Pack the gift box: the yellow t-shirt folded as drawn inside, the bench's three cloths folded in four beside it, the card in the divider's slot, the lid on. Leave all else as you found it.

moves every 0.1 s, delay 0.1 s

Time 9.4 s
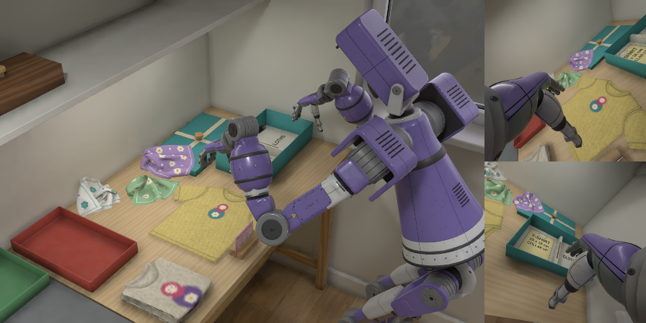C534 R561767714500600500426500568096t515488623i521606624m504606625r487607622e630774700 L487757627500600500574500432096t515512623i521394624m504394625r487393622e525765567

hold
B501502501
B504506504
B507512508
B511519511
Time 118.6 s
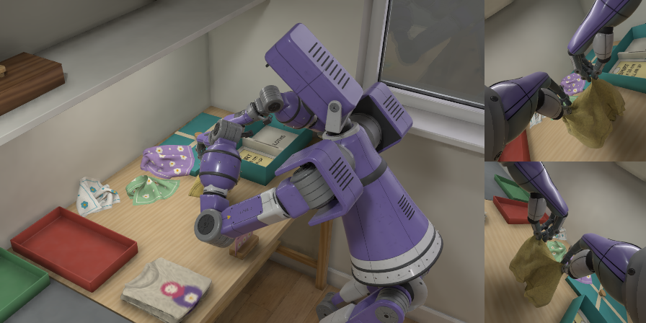C534 R492765673483598501402483508000t515552621i521563625m504553623r488555621e582761697 L477764653491598515553517417000t517456624i523443625m505446626r487450622e485764564

hold
hold
hold
hold
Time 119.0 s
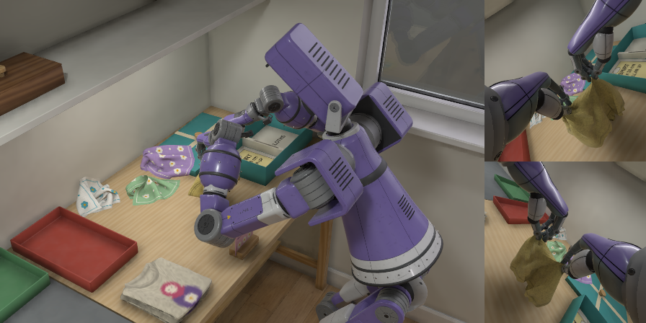C534 R492765673483598501402483508000t515552621i521563625m504553623r488555621e582761697 L477764653491598515553517417000t517456624i523443625m505446626r487450622e485764564

hold
hold
hold
hold
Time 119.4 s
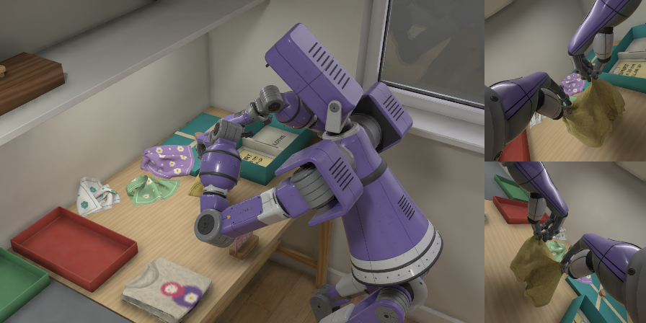C534 R492765673483598501402483508000t515552621i521563625m504553623r488555621e582761697 L477764653491598515553517417000t517456624i523443625m505446626r487450622e485764564

hold
B502499500
B512497500
B527494500
B541491499
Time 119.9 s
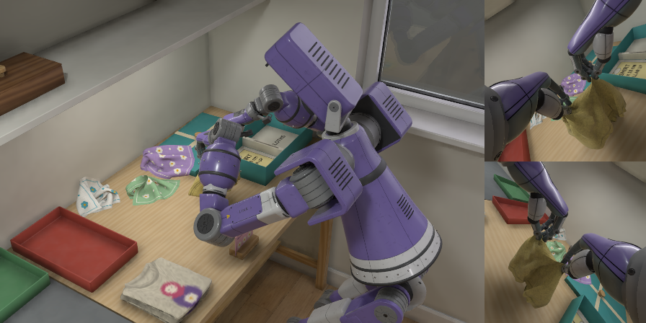C534 R491764674482598501402482508000t515552621i521563625m504553623r488555621e581761698 L476764653490598515553518417000t517456624i523443625m505446626r487450622e483764565

L496503503 B547490499
B543491499
B529494500
hold
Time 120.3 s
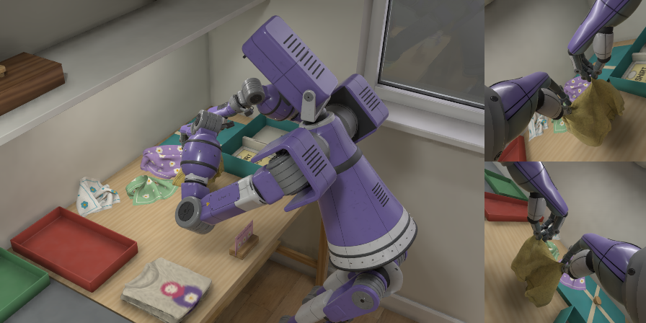C534 R476765689483599501402483508000t515552621i521563625m504553623r488555621e569761711 L461765668491599514553517417000t517456624i523443625m505446626r487450622e471764577

hold
hold
hold
hold
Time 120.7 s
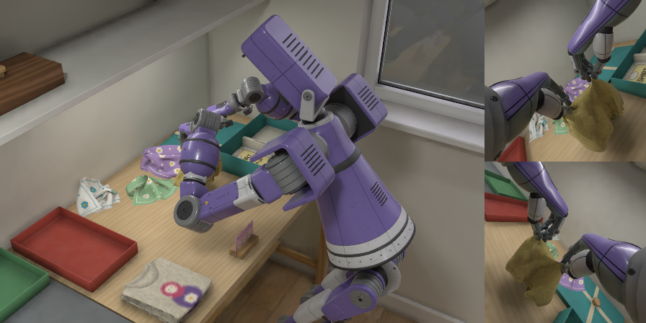C534 R476764689482598501402482508000t515552621i521563625m504553623r488555621e566761713 L461764668491598515553518417000t517456624i523443625m505446626r487450622e469764579

hold
hold
hold
hold
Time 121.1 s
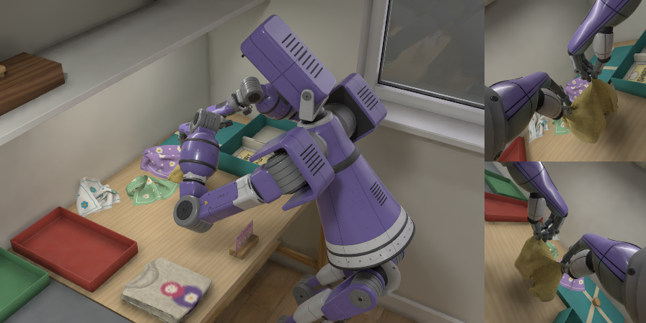C534 R476765689483598501402483508000t515552621i521563625m504553623r488555621e567761713 L461764668491598515553518417000t517456624i523443625m505446626r487450622e469764579

hold
hold
hold
hold
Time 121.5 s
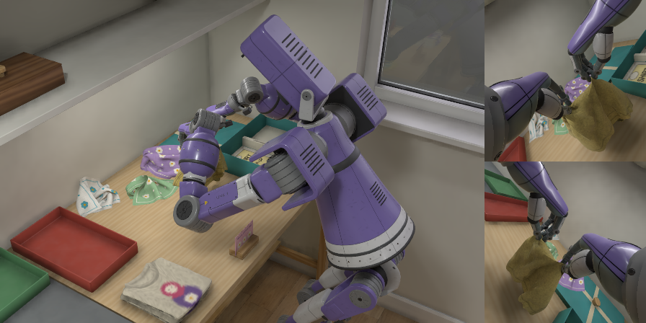C534 R476765689483598501402483508000t515552621i521563625m504553623r488555621e567761713 L461764668491598515553517417000t517456624i523443625m505446626r487450622e469764579

R502494503 L502494503
R504487506500500501500 L504487506501500501500
R507480511500500502500 L506480510502500501500
R508476513500500502500 L508476513502500501500
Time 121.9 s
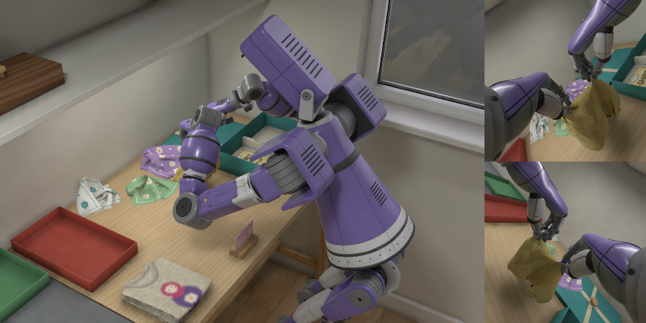C534 R477761691482598501402482508000t515552621i521563625m504553623r488555621e567760713 L462761670490598516553519417000t517456624i523443625m505446626r487450622e468762581

R509474516501500503500 L510475516502500502500
R510477517501500503500 L510477517502500502500
R511482519500499503500 L511481519502499502500
R512486520500499502500 L511485520502499501500e498485518
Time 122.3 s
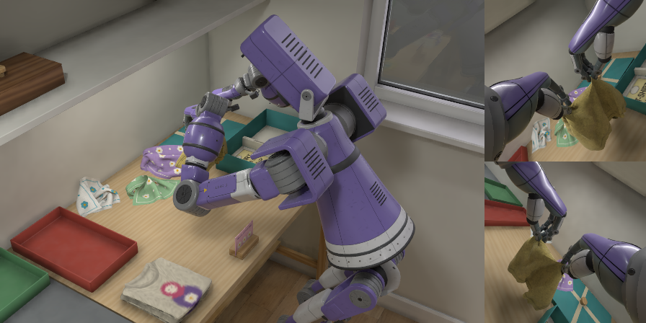C534 R481751697478597502403478508000t515552621i521563625m504553623r488555621e570755717 L465751677488598519552522418000t517456624i523443625m505446626r487450622e468758590

R512491521500500502500 L512491521502500501500e496482514
R511494522 L511495522e495480513
R511497524 L511497524e498481515
R512498527 L512497526e503485519
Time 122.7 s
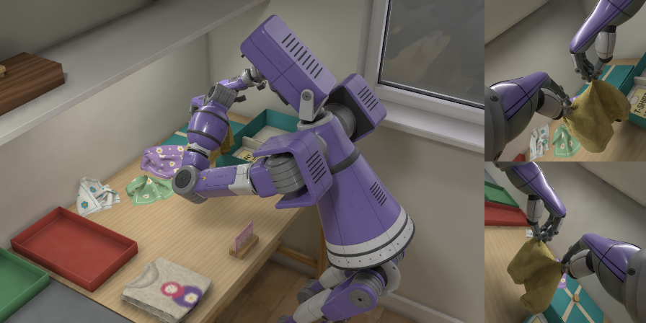C534 R485748705476597502403475507000t515552621i521563625m504553623r488555621e577753719 L470748685487597520553524418000t517456624i523443625m505446626r487450622e467750597

R513498528 L512498527
R513498529 L513499529
R512499529 L512498529
R511499530 L512498529
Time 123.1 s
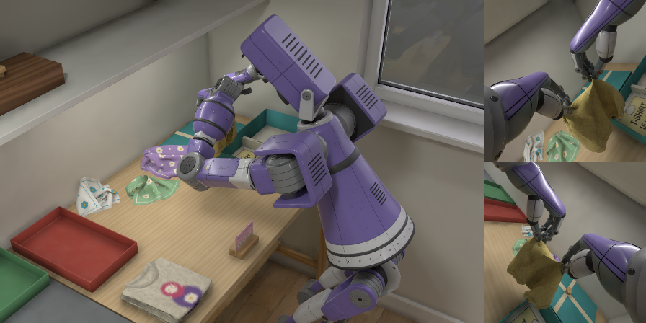C534 R491747718476597502403475507000t515552621i521563625m504553623r488555621e585750721 L475747698487597520552524418000t517456624i523443625m505446626r487450622e469746607

R511499530 L512499529e508483520
R511499529 L511499529e503475516
R510500528 L509500528500500500500e504474515
R509502528500500499500 L509502528e508476517
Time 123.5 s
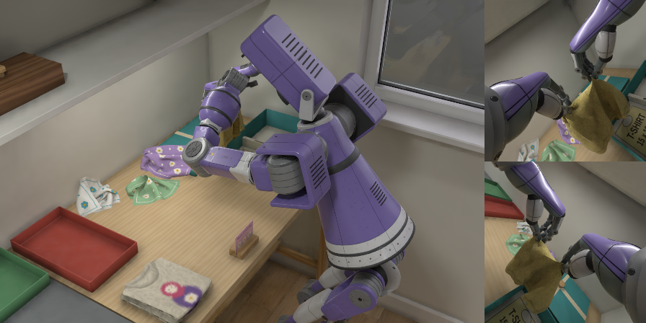C534 R495746730476597502403476507000t515552621i521563625m504552623r488555621e590748721 L480747710486597520552524418000t517456624i523443625m505446626r487450622e473739615

R508503529 L508503529e509476516
R507504528 L507504528500500499500e510476516
R506505527500500499500 L506504526e512478517
R505505523 L505504523e512482514
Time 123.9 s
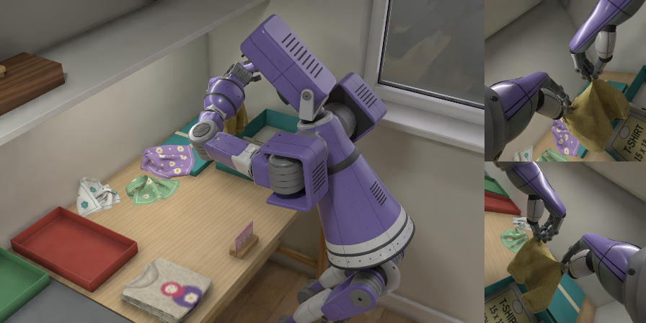C534 R499748742476597501403476507000t515552621i521563625m504552623r488555621e592746721 L483748722487597519553523418000t517456624i523443625m505446626r487450622e477728623

R504504518 L504504518e511487512
R503503514 L503503513500500500500e509491508
R501501507 L501501507
hold
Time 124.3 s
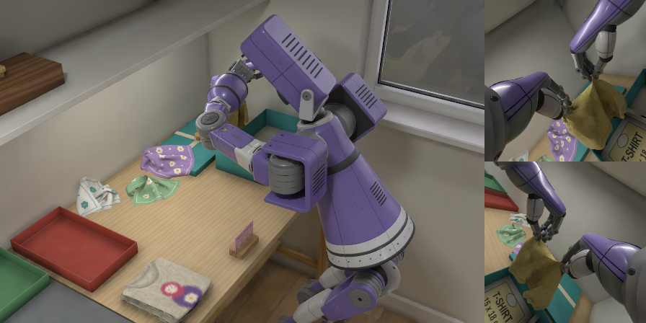C534 R500750750477597501403477507000t515552621i521563625m504552623r488555621e591746722 L485750729487597519553523418000t517456624i523443625m505446626r487450622e482722628

R500500500
hold
hold
hold
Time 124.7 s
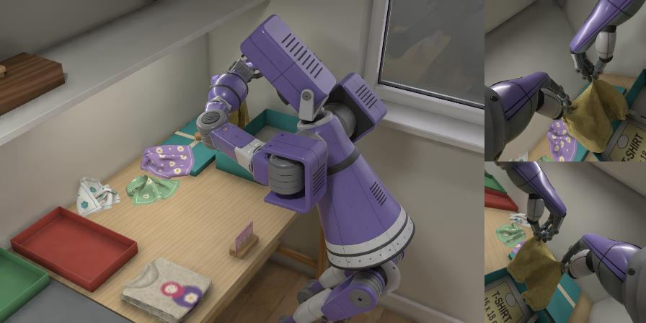C534 R500750750477597501403477507000t515552621i521563625m504552623r488555621e591746722 L485750729487597519553523418000t517456624i523443625m505446626r487450622e482722628

hold
hold
hold
hold
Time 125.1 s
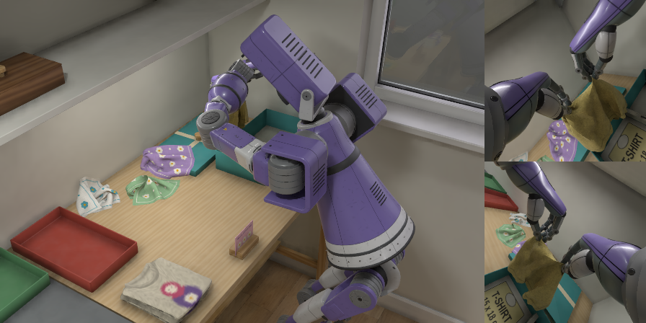C534 R500750750477597501403477507000t515552621i521563625m504552623r488555621e591746722 L485750729487597519553523418000t517456624i523443625m505446626r487450622e482722628

hold
hold
hold
hold
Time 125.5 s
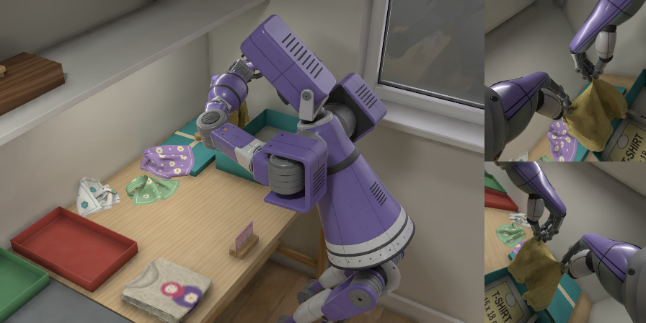C534 R500750750477597501403477507000t515552621i521563625m504552623r488555621e591746722 L485750729487597519553523418000t517456624i523443625m505446626r487450622e482722628

hold
hold
hold
hold
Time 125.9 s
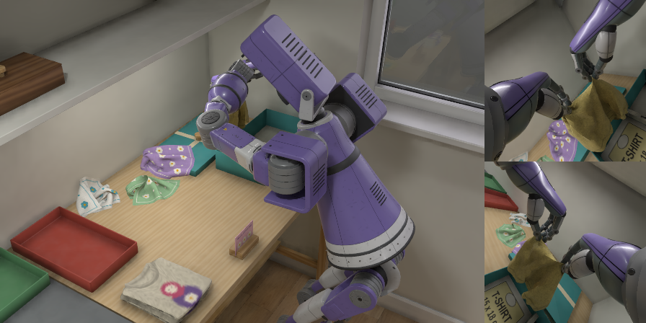C534 R500750750477597501403477507000t515552621i521563625m504552623r488555621e591746722 L485750729487597519553523418000t517456624i523443625m505446626r487450622e482722628

hold
hold
hold
hold
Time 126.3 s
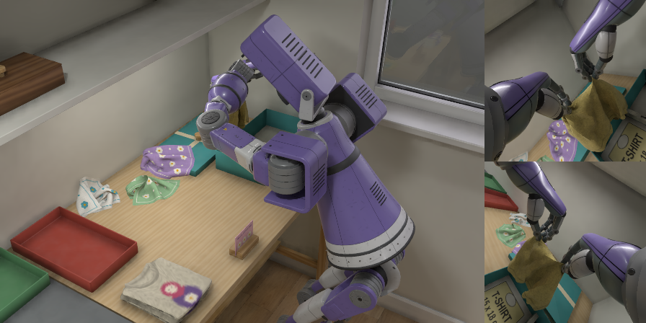C534 R500750750477597501403477507000t515552621i521563625m504552623r488555621e591746722 L485750729487597519553523418000t517456624i523443625m505446626r487450622e482722628

R499503501 L499504501
R498508501500500499500 L498508501e499498500
R496513502 L497512502e498494499
R496515502 L496514502499500499500e499494499
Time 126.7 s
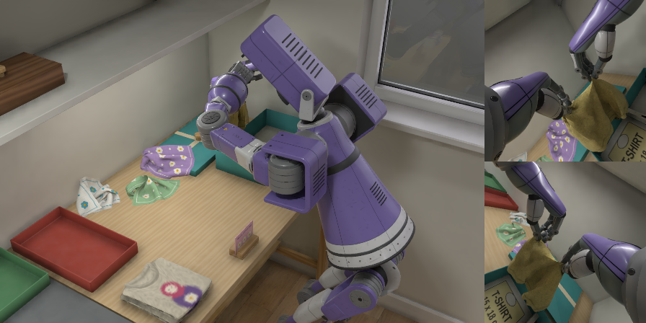C534 R500751750478597501403478507000t515552621i521563625m504552623r488555621e591746722 L484751729487597519553523418000t517456624i523443625m505446626r487450622e482722628

R497517502 L496517502e500497500
R497518502500500499500 L497518502e500502500
R498519501 L498519502e500506499
R498519501 L499518501
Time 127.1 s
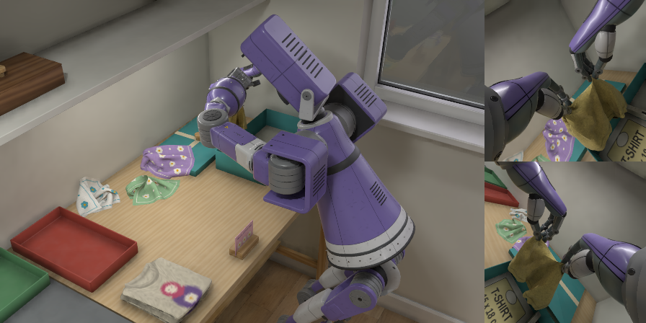C534 R498758751479598501403479507000t515552621i521563625m504552623r488555621e591749721 L483758730488598518553521418000t517456624i523443625m505446626r487450622e482721628

R500519501500500499500 L500519500499500499500
R501519500 L501519500
R501519499500501499500 L501520500499500499500
R501519499500500499500 L501520499499500499500
